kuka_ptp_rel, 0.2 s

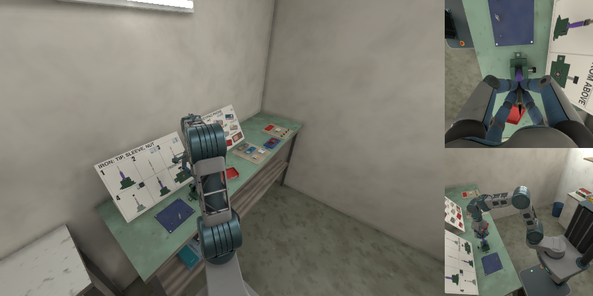R joints 36 -7 15 99 0 66 18, 530 -280 153, 1 0 -100, 69 -72 1, 15, tips 0 -16 157, 18 0 158, 0 17 157, -16 0 157. Torso joints 593. Base. Camera 1 97 734, 56 -61 -56, -74 -68 0

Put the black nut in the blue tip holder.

PTP_REL {A1 2.53, A2 -3.79, A3 0.37, A4 -0.57, A5 0.48, A6 0.20, A7 -20.48}
GRIP(0.3)
